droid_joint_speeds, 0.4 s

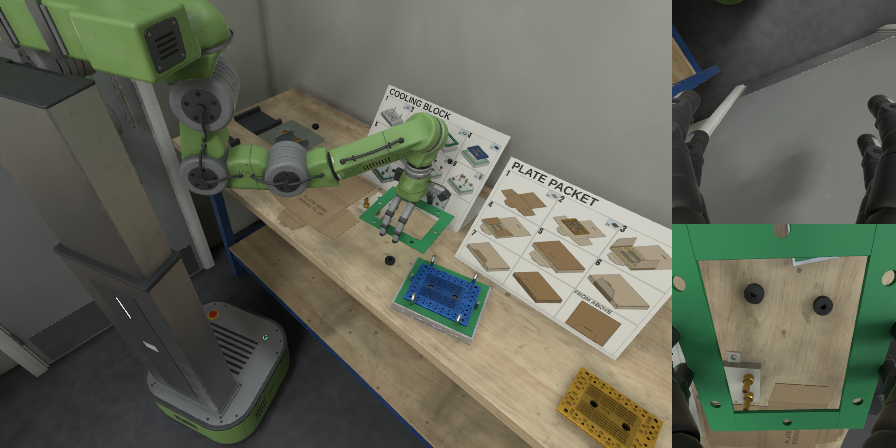R joints 62 -12 83 41 121 147 -107, 282 -576 131, 0 2 -100, -97 26 0, 126, tips 18 -84 140, 18 86 139, -18 86 139, -18 -85 140. L joints 80 -2 -8 124 64 -153 -61, 133 488 -9, 0 0 -100, -70 71 0, 126, tips 18 74 147, 18 -74 147, -18 -74 147, -18 74 147. Torso joints 753. Base. Camera -447 -696 832, 64 28 -71, 41 -91 0

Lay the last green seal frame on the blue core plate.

[0.46, 0.62, -0.46, -0.33, 0.27, -0.35, -0.41, 0.00, 0.000, 0.000, 0.000, 0.000, 0.000, 0.000, 0.000, 0.000, 0.000, 0.000, 0.000, 0.000, 0.00, 0.00, 0.00, 0.00, 0.00, 0.00, 0.00, 0.00, 0.000, 0.000, 0.000, 0.000, 0.000, 0.000, 0.000, 0.000, 0.000, 0.000, 0.000, 0.000, 0.000, 0.000, 0.000, 0.000]
